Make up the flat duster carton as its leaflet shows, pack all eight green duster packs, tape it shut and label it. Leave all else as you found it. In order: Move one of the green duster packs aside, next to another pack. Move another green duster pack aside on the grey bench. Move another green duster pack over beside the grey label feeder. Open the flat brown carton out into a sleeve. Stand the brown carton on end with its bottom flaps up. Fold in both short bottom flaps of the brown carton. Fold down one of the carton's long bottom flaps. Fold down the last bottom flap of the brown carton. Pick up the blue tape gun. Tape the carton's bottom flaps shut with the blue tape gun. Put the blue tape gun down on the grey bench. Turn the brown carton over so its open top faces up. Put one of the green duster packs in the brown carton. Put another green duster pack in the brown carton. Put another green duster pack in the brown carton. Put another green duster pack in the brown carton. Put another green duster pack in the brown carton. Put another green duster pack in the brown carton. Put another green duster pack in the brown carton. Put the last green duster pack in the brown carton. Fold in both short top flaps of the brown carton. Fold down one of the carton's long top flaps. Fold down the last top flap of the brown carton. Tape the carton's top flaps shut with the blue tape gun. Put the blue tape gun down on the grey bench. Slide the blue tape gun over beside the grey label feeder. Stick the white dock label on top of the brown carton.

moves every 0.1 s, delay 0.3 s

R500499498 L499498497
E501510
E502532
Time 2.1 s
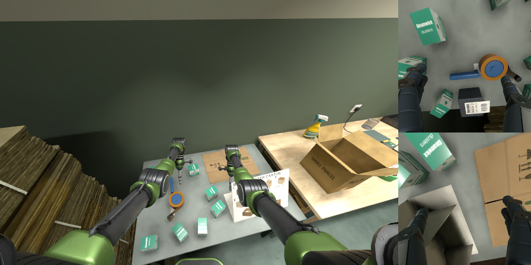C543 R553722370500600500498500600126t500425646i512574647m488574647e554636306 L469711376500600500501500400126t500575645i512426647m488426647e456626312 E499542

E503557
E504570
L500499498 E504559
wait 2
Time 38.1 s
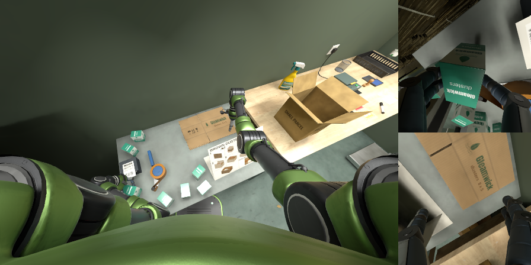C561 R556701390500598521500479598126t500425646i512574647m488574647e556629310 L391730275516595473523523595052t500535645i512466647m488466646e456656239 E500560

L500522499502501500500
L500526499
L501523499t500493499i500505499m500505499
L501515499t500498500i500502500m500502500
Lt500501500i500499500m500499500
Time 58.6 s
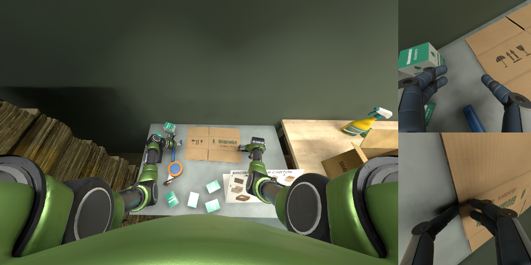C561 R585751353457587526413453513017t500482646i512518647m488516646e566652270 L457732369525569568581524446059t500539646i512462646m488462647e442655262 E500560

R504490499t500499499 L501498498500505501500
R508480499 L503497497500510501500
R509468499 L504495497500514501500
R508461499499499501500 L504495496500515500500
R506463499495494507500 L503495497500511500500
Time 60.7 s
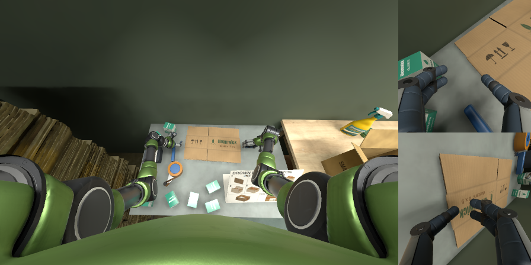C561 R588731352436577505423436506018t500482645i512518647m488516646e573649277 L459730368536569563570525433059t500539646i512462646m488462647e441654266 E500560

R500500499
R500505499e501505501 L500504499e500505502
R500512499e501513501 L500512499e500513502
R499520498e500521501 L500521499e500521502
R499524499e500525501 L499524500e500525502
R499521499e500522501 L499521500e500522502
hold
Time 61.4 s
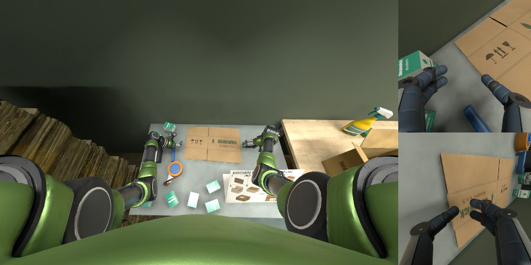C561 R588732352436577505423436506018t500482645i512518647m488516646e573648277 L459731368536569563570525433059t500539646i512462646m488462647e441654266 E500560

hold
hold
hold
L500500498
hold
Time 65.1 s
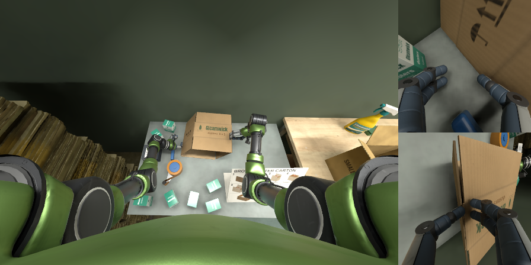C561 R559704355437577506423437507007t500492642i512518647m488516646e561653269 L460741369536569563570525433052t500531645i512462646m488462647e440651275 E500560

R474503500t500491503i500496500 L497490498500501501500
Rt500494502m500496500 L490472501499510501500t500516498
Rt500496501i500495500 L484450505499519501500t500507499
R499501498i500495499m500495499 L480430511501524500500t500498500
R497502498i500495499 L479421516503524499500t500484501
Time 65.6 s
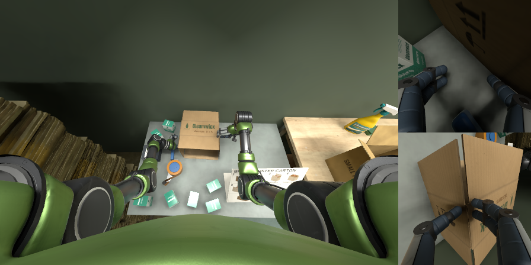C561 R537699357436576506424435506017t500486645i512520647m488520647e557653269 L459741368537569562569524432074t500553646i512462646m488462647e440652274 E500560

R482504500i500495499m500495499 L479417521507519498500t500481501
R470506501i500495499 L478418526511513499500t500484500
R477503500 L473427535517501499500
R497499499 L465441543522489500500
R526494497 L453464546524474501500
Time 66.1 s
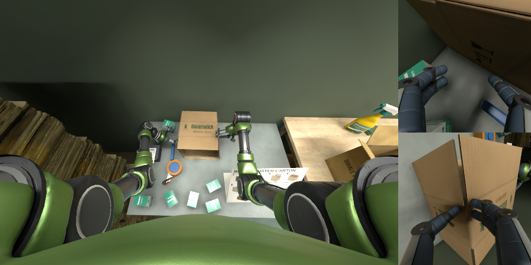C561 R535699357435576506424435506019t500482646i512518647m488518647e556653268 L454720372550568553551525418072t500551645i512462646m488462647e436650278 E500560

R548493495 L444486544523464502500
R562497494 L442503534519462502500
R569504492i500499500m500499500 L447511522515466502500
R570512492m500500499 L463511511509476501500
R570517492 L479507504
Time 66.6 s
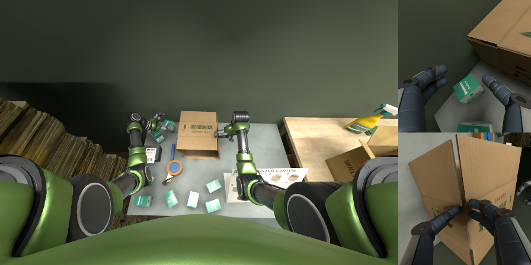C561 R533699357436576506424435506016t500482646i512515647m488515647e556653268 L441697387545554572557544431060t500540645i512462646m488462647e434650277 E500560

R570514492i500500499 L491504501
R567507492m500501501
R550500494i500502500m500502501
hold
R512499497
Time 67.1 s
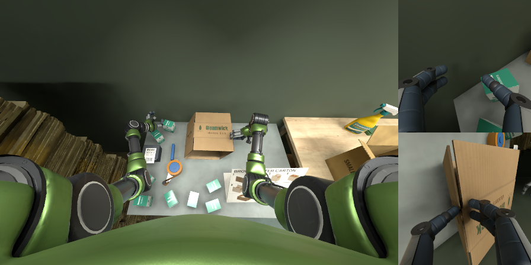C561 R561702354435576506424435507016t500482646i512515646m488515646e562653269 L423699396515541590576554463060t500539645i512462646m488462647e433651273 E500560

hold
hold
hold
hold
hold
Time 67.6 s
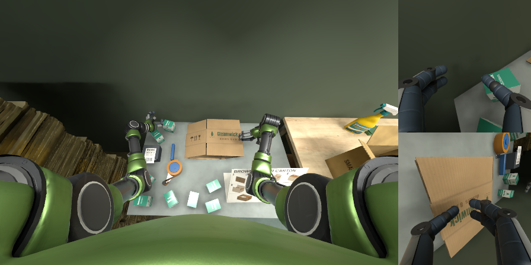C561 R574702353435576506424435507018t500482646i512516646m488517647e565652270 L423699396514541590576554464060t500539645i512462646m488462647e433651273 E500560

R500498499 L500498499
R500493499e500494501 L500493499e500494501
R500485499e500486501 L500485499e500486501
R500476499e500478501 L500476499e500478500
R500470499e500473501 L500470498e500474500
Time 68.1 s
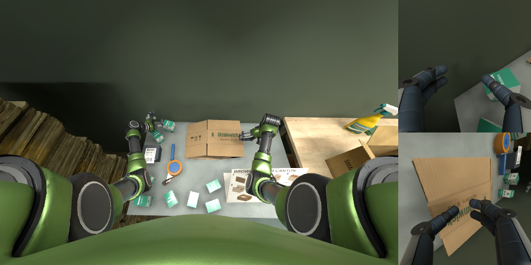C561 R574702353436576506424435507018t500482646i512516646m488517647e565652270 L423699396514541590576554464060t500539645i512462646m488462647e433651273 E500560

R500469499e500472501 L500469498e500472500
R500473499e500471501 L500473498e500471501
R500482499e500478501 L500482499e499478502
hold
hold
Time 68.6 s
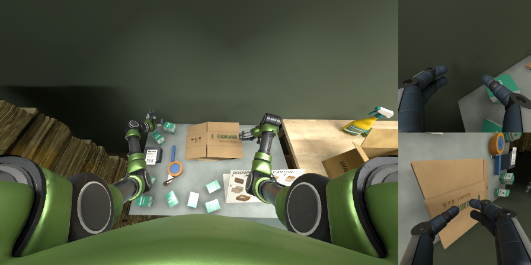C561 R574701353436576506424435507018t500482646i512516646m488517647e566653270 L423698396514541590576554464060t500539645i512462646m488462647e433652272 E500560

hold
hold
hold
hold
hold
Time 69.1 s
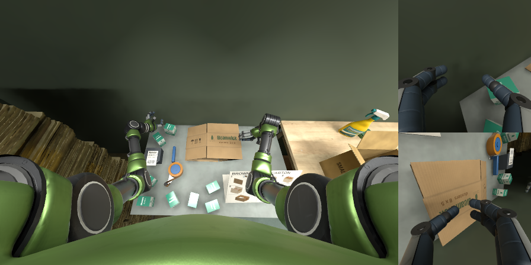C561 R574702353436576506424435507018t500482646i512516646m488517647e566652270 L423699396514541590576554464060t500539645i512462646m488462647e433651273 E500560

B497496504
B492487511
B486475520
B480465528
B475456536
B472449541
B470444545
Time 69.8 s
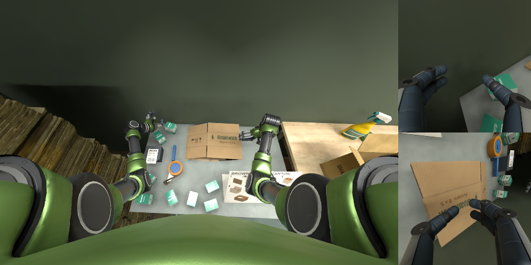C561 R575702352436577506424436507018t500482646i512516646m488517647e569652268 L424700395514541590576554463060t500539645i512462646m488462647e437651269 E500560

B469443546
B470444546
B472448543
B475453539
B478460532
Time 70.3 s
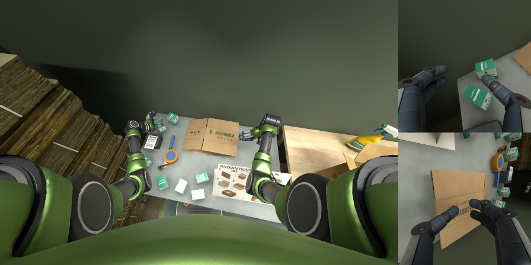C561 R574702353436576506424435506018t500482646i512516646m488517647e565652271 L423699396514541590576554464060t500539645i512462646m488462647e433651273 E500560

B483469525
B489481516
B495492508
hold
hold
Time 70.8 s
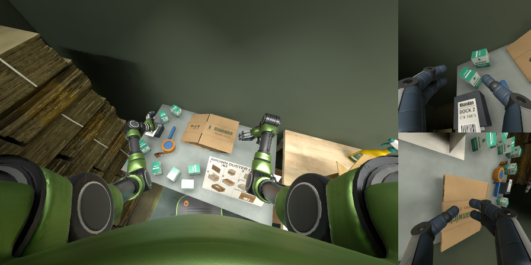C561 R573702354435576506424435506018t500482646i512516646m488517647e564652271 L422699397514541590576554464060t500539645i512462646m488462647e432651274 E500560

hold
hold
hold
hold
hold
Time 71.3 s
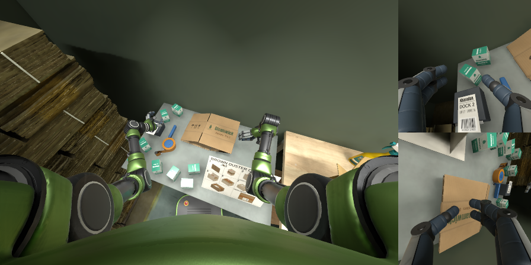C561 R574702353436577506424436507018t500482646i512516646m488517647e567652269 L423700396514541590576554464060t500539645i512462646m488462647e434651272 E500560

hold
hold
hold
hold
hold
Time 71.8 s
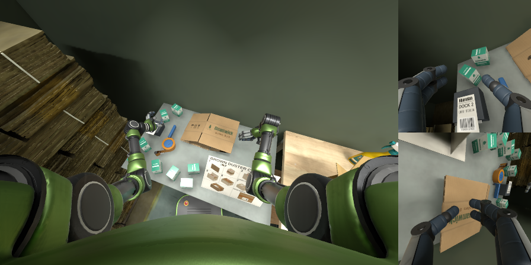C561 R574702353436576506424435507018t500482646i512516646m488517647e565652270 L423699396514541590576554464060t500539645i512462646m488462647e433651273 E500560

hold
R492497495501512499500t500493500i500508500m500508500 L517508497498502502500t500492500i500508500m500505499
R482494492501524498500t500489500i500512500m500511500 L535517495496505503500t500490500i500510500
R472489490502537499500 L556526490493508505500t500495500i500505500m500505500
R467482490503545502500 L568528485491511507500t500495500i500505500m500505500
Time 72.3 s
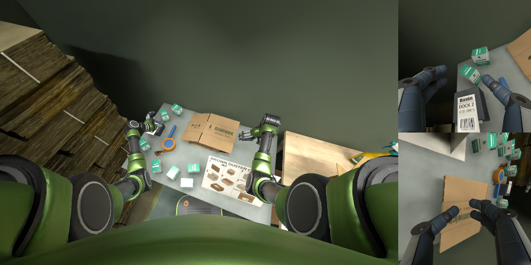C561 R574702353436576506424435507018t500482646i512516646m488517647e565652270 L423699396514541590576554464060t500539645i512462646m488462647e433651273 E500560

R467475492505550505500 L576527477490513509500m500505500
R468469494506551509500 L579523471489515510500m500505500
R470464496506551513500 L579520465489516512500t500497500i500502500m500502500
R472460497505550517500 L578517459489518514500t500499500i500501500m500502500
R474458496503548521500 L575515454490519518500t500501500
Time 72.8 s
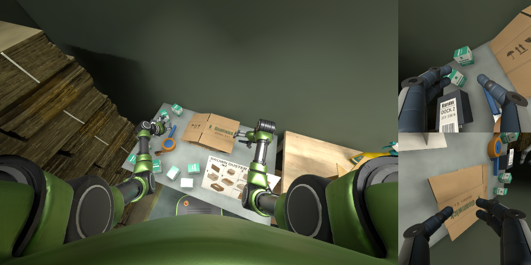C561 R564697351445576536434435538040t500471646i512528646m488527647e559656255 L443708392520550584567555451043t500530645i512470646m488469646e439652271 E500560

R475456495502547524500 L572516449492520521500t500501500
R476456493499545526500 L569520447495521525500
R476457491497544529500 L567526447500523528500
R476458490494542531500 L565535451506526529500
R475459489492540533500 L562542457511528528500
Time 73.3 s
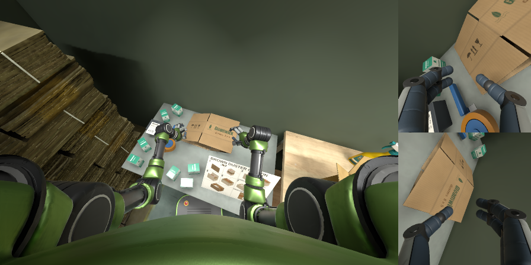C561 R553682351468563571485423562040t500471646i512528646m488528647e555657241 L474716376526566571541558430040t500529645i512472646m488472646e446654264 E500560

R474459488489538535500 L555543465513528523500
R473460487487536536500 L545539473513525517500
R475464487486530533500 L529526482509518510500
R478470489488524528500 L515514490
R485480492491515519500
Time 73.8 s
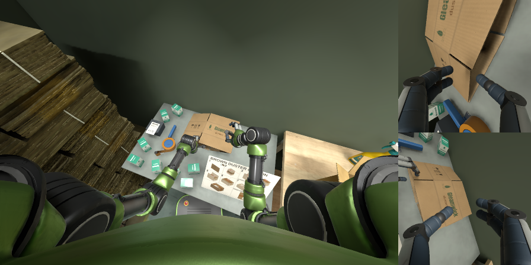C561 R545667349486559580545432558040t500471646i512528646m488528647e555656236 L496728360522571567497569428040t500529645i512472646m488472646e451655258 E500560

hold
hold
R499498498
hold
hold
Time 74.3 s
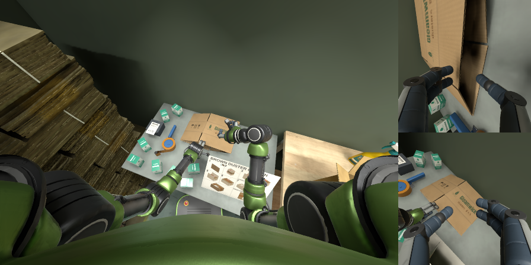C561 R537655345490566574583465543040t500471646i512528646m488528647e555656238 L506736354527567569476574438040t500529645i512472646m488472646e453655258 E500560

L504500512
L507500524
L511500536
L511501538t500496500i500504500m500504500
L509500528i500505500
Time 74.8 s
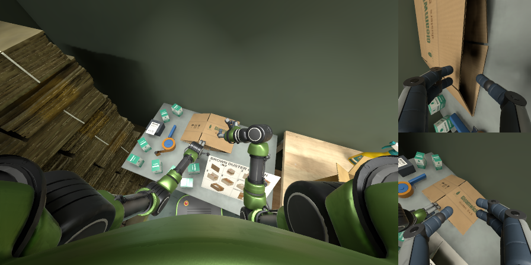C561 R537654345489567573585468542040t500471646i512528646m488528647e555656238 L506737355527567569476574438040t500529645i512472646m488472646e453655258 E500560

L505499515t500496500m500504500
Lt500496500i500505500m500504500
Lt500496500i500505500m500504500
Lt500496500m500504500
Lt500501500i500505500m500504500
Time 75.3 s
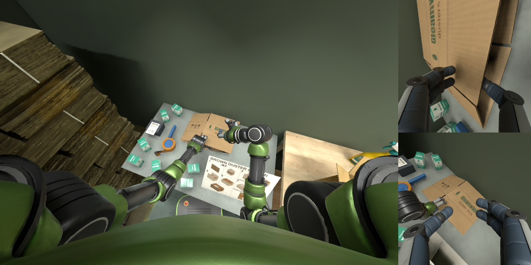C561 R536654344489567573585468542040t500471646i512528646m488528647e555656237 L510737367527567569476574437032t500525645i512476646m488476646e460651270 E500560

Li500505500m500504500
L500500500m500504500
Li500505500m500504500
Li500505500m500504500
Li500505500m500504500
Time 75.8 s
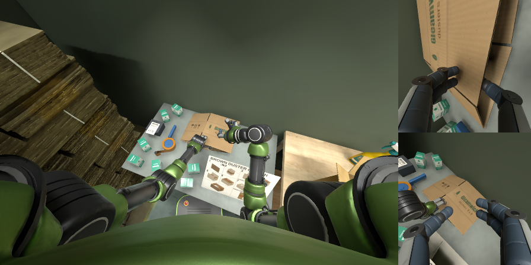C561 R537654345489567573585468542040t500471646i512528646m488528647e555656238 L510737367527567569476574438024t500524645i512483646m488482646e460651271 E500560

Li500505500m500504500
Li500505500m500504500
Li500505500m500504500
Li500500499m500504500
Li500499499m500504500
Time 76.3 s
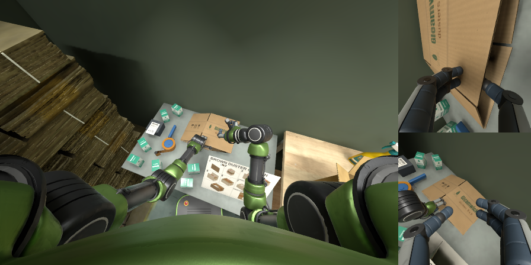C561 R537654345489567573585468542040t500471646i512528646m488528647e555656237 L510737367527567569476574438019t500524645i512489647m488487646e460651271 E500560

L499499499m500505500
Li500501500m500501500
Lt500494498i500505499m500504498
Lt500488496i500509497m500508496
Lt500485495i500511496m500511495
L499496500t500488496i500510495m500511495
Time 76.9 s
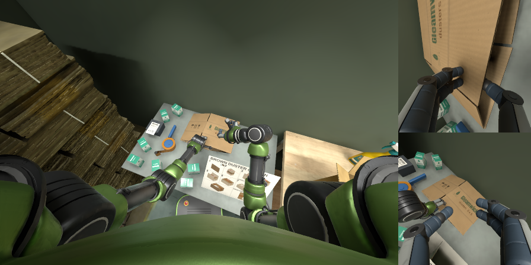C561 R537654345489567573585468542040t500471646i512528646m488528647e555656237 L510737367527567569476574438017t500525645i512490646m488491647e460651271 E500560

L499477507i500511495m500511495
L498455514t500492498m500511495
L497437520
L495429521i500508497
L493426519t500491498m500508497
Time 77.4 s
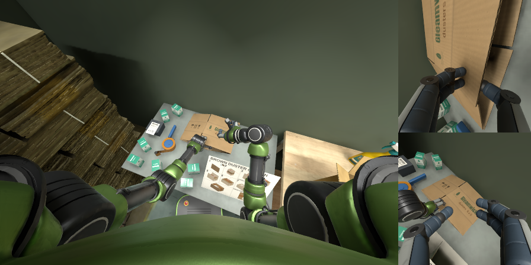C561 R537654345489567573585468542040t500471646i512528646m488528647e555656237 L510736368527567569476574438005t500517643i512495645m488495645e460651271 E500560

L492424517t500491497
L493424517i500507497
L497426520t500491497i500508497m500508497
L503429527500502501500
L507432533499505501500i500508496m500508496
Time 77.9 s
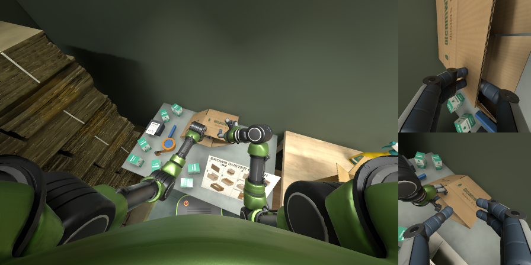C561 R537654345489567573585468542040t500471646i512528646m488528647e555656237 L508709376527567569476574437001t500516643i512498645m488498645e458652271 E500560

L505439536497512502500i500509496m500509496
L498447533496518502500
L486462524497523502500t500492498
L475475513498525501500i500510495m500509495
L463487504499527500500
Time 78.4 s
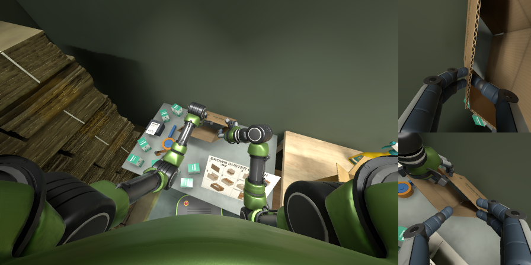C561 R537654345489567573585468542040t500471646i512528646m488528647e555656238 L509684385529568568473574438000t500514643i512498645m488498645e462647283 E500560

L456493499500529500500m500511494
L452496497500531500500
L451498496500532500500
L449499496500533500500
L447499494500535500500
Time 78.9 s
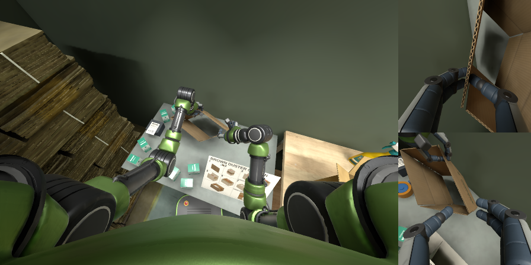C561 R537654344489567573585468542040t500471646i512528646m488528647e555656237 L500672392549571551451571449000t500514644i512499645m488498645e459642292 E500560

L446499493500536500500
L447499492500536500500
L454502492500534500500
L466505492500529500500
L486511493500521501500
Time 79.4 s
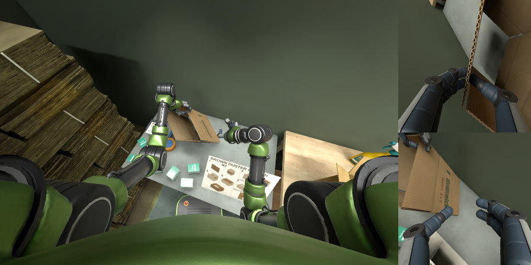C561 R537654344489567573585468542040t500471646i512528646m488528647e555656237 L481672390566571524434571475000t500515644i512499645m488498645e449640297 E500560

L506517494500514501500
L524519496
L537519496
L545515497
L549512496
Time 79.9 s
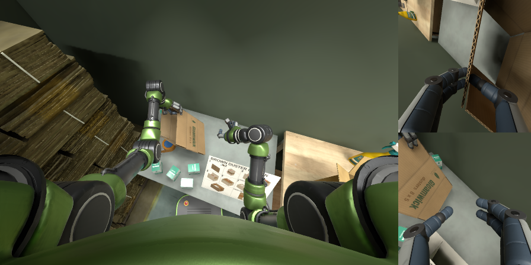C561 R537654344489567573585468542040t500471646i512528646m488528647e555656237 L470674388571571500429571500000t500515644i512499645m488498645e445636302 E500560

L551511496
L551512496
L551515497501500499500
L550517497
L549520498t500493498i500512494m500512494
